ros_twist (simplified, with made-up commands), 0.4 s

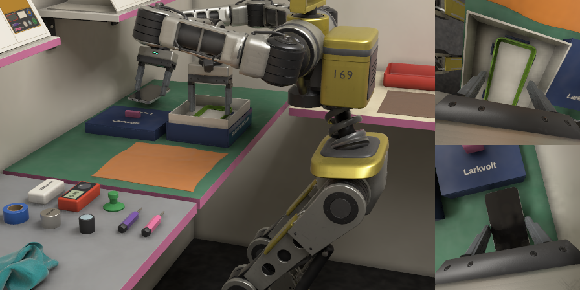R 548 -197 56, 9 40 -91, 100 -3 9, 73. L 303 -35 68, -1 7 -100, 100 3 -1, 88. Base. Camera -311 1713 639, 30 -89 -34, -95 -32 0

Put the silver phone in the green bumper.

right_twist: {linear: {x: -0.148, y: 0.158, z: 0.048}, angular: {x: 0.00, y: -0.10, z: 0.01}}
right_gripper: {position: 0.067}
left_twist: {linear: {x: 0.049, y: 0.111, z: 0.052}, angular: {x: -0.05, y: -0.04, z: 0.90}}
left_gripper: {position: 0.048}
cmd_vel: {linear: {x: 0.000, y: 0.000}, angular: {z: 0.000}}
